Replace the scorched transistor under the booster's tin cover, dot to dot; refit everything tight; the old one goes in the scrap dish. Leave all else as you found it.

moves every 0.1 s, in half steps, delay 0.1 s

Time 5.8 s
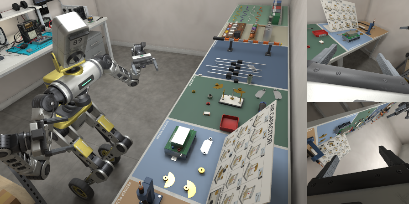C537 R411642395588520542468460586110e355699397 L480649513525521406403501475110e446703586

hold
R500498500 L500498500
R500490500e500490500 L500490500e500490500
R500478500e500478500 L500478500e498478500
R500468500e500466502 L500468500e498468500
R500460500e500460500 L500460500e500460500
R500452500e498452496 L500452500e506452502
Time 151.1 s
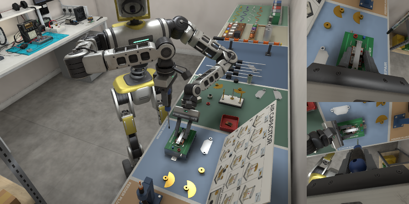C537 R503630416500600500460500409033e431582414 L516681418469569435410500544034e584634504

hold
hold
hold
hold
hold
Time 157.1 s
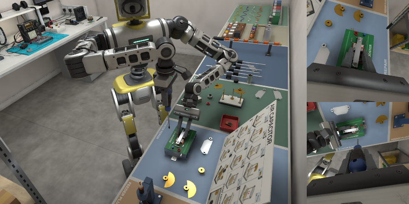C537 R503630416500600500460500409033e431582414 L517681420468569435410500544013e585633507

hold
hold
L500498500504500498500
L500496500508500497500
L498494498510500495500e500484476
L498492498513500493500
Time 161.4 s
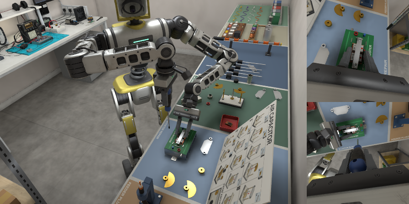C537 R503630416500600500460500409033e431582414 L517681420469569435410500543034e585633506

L507458513512502495500
R504502502 L514452531510506495500
R511504507 L524460554508510497500
R519508514 L538474577502516500500e542446574
R527510518 L547486594496520504500e543438608
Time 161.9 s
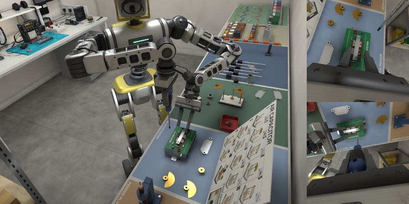C537 R505630417500600500460500408033e434583414 L521671429468575442412500548034e592622513

R538514525 L548492600492520505500e532434623
R548520532 L541494592492518505500
R555526537 L526496554496512504500
R553532534 L509500517
R536536521 L502502500
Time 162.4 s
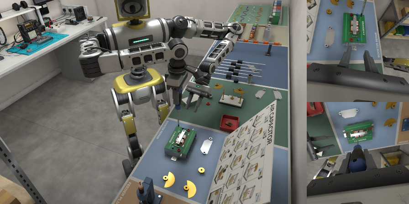C537 R515635425500600500460500408033e444584417 L531669450457571444420500560034e597609535

R517534509
R504520504
hold
hold
R498506500
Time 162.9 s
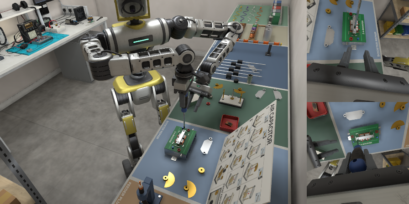C537 R520642428500600500460500409033e449588418 L532669450457571444421499561034e597609535

R496514500
R496518500
R498516500
R500510500
hold
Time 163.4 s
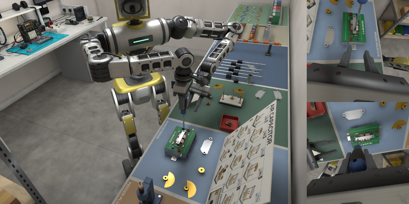C537 R520645428500600500460500409033e448589418 L531669450457571444420500561034e597609535

hold
R502506500500550500500
R502506502500600500500
R502506500500618500500 L500500500
R502506500500618500500
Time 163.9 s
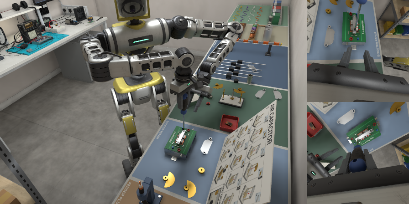C537 R520645428500600500416500446033e449589418 L531669450457571444420499561034e597609535

R502506500500620500500e502490502
R502506500500620500500
R502506498500618500500
R502506498500618500500
R502506498500620500500
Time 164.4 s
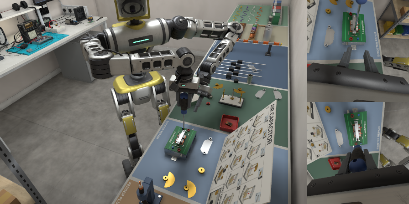C537 R521645428500600500415500552033e449586419 L531669450457571444420499561034e597609536

R500506498500620500500
R500506498500620500500
R500506498500620500500
R500506498500618500500
R500506496500618500500e500488502
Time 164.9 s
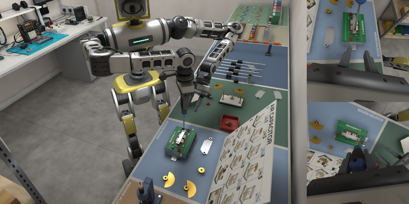C537 R521645428500600500499500600033e449585419 L531669450457571444420499561034e597609536

R500506496502620500500
R498506498500620500500
R498504500500618500500
R498504498500618500500
R498504498500620500500
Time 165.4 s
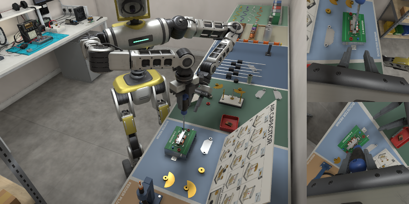C537 R521645427500600500594500535033e449581419 L531669450457571444420499561034e597609535

R498504500500620500500e503478506
R498504500500618500500
R498502500500602500500
R500494500500524500500
R502486500500440500500
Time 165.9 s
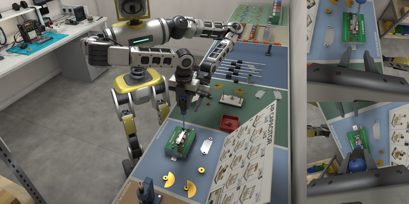C537 R520645427500600500587500451033e449577420 L531669450457571444420499561034e597609535

R502488500500400500500
R502498500500392500500
R502502500500392500500
R502502500498392500500
R502500502498392500500
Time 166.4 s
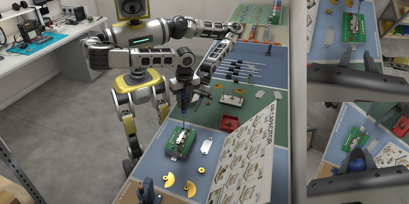C537 R521644427500600500586500550033e449581420 L531669450457571444420499561034e597609535

R502500502500392500500
R502500502500392500500
R500500502500392500500
R500500502500392500500
R500498502500392500500
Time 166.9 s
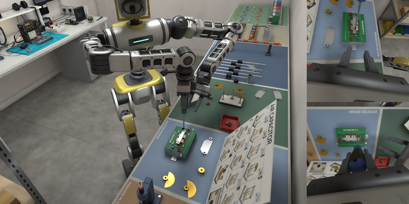C537 R521644428500600500502500600033e450584419 L532669450457571444420499561034e597609535

R500500502500392500500
R500500502500392500500
R498500502500392500500
R498500500500392500500
R498500500500392500500
